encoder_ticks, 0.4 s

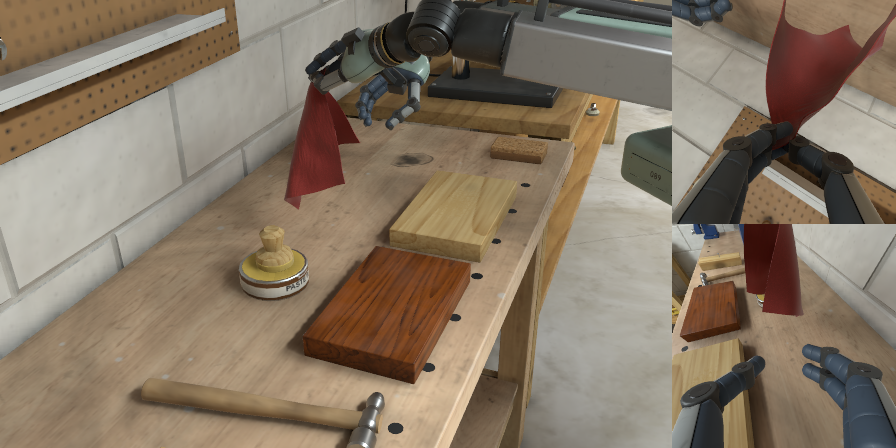R joints 59 93 119 52 -90 3, 494 -541 168, 69 38 -62, 49 -87 1, 40, tips 0 -29 145, 12 28 147, -12 28 147. L joints -40 99 224 32 -40 -95, 639 -439 297, 42 -81 -41, 67 58 -46, 0, tips 0 2 144, 12 1 146, -12 -2 146. Torso joints 664. Camera 969 613 615, -28 -84 -47, -94 34 -5
2722,3103,119,2637,1022,2078,40,0,-29,145,12,28,147,-12,28,147,1591,3177,224,2417,1596,965,0,0,2,144,12,1,146,-12,-2,146,664

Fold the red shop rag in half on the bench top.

2722,3103,119,2637,1022,2078,41,0,-29,146,12,28,147,-12,28,147,1591,3177,224,2417,1596,964,0,0,-10,137,12,11,141,-12,7,141,664
